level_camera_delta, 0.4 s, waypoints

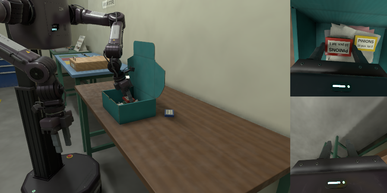R -296 403 615, 12 99 -9, 27 5 96, 40. L -99 382 1076, 30 94 16, 46 0 -89, 75. Base. Camera 446, 0 33 94, 100 0 0

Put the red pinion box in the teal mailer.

R500500500 L501513502500500500495 B500500500
